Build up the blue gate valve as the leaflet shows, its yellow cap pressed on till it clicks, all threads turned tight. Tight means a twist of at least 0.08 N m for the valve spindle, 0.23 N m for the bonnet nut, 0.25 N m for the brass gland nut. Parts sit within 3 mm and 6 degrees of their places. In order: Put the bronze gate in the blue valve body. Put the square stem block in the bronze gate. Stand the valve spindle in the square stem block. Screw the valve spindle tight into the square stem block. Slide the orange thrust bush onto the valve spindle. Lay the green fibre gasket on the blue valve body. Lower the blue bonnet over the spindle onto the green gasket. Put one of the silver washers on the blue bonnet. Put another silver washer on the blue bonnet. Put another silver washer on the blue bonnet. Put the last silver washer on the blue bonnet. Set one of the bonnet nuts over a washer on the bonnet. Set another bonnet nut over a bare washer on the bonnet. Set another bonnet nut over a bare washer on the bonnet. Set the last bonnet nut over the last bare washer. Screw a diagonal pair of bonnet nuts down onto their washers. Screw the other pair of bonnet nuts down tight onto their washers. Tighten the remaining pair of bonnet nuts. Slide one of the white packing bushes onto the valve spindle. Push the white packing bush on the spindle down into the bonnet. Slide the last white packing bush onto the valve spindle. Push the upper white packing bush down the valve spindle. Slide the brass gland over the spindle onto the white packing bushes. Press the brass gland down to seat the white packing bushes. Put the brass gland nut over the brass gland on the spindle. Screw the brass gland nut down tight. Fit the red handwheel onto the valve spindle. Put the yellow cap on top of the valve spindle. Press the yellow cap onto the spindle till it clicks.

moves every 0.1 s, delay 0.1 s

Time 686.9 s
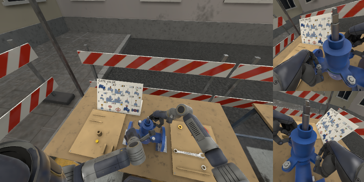C545 R531666335476594475428500569006t517531607i518563608m506543574r490540566l479539559e586623258 L503666315529594519555500416006t518468606i518438608m506457574r490460566l478461559e429632258

Rt500497499i500499499 Lt500498498i501505498m500500499
Rt501510494i502489493m500500498r500500498l500500499 L500500498t502485491i504515490m500500497r500499498l501499498
Rt503522486i505479484m501500497r500500497l500500497 L500500498t504474483i506524481r500500497
Rt505530480i507473477m501500497r500500497 Lt504471480i507527478m500500497r500500497l501499497
Rm500500497r500500497 Lt504470479i507529476m500500497r500500497
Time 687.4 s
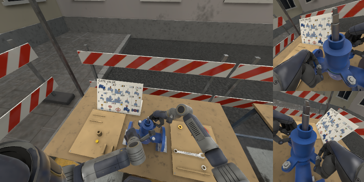C545 R531666335476594475428500569004t518532606i518560608m506543572r490540564l479540557e586623258 L503666315529594519555500416004t518467606i518440608m506457572r490460563l479460557e429631258

Rt504530479i507471476m500500497r500500497l501500498 Lt504469478m500500497r500500497l500500498
Rm500500497r500500497l501501498 Li507530475m500500497r500500497l500500498
Rt503529478i507470475m500500497r500500497l500501498 Lm500500497l500500498
Lt504471477i507531474m500500497r500499497l500499498
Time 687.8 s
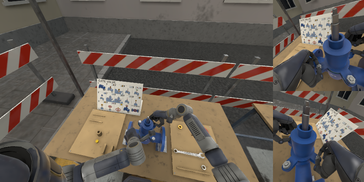C545 R531666335476594475428500569003t518534606i518561608m507543568r490540561l479540555e586623258 L503666315529594519555500416003t518466607i518438609m506457568r490460560l479460555e429631258

R499501499500505499500m500500497r500501497l500500498 L499501500501505500500
R499501499500514499500 L499501500501514500500m500500497r500499498l500499498e478490512
R499501498500521500500m500500497l500501498 L499500501500521500500
R499501498500523500500 L499500502500523500500
